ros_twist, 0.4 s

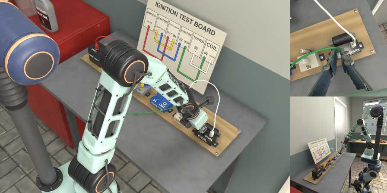R 518 49 70, 44 5 -90, 13 -99 1, 12. Base. Camera -112 -488 1123, 38 56 -74, 83 -55 0

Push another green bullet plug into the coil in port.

twist: {linear: {x: -0.001, y: -0.002, z: 0.000}, angular: {x: 0.00, y: 0.00, z: 0.00}}
gripper: {position: 0.024}
cmd_vel: {linear: {x: 0.000, y: 0.000}, angular: {z: 0.000}}
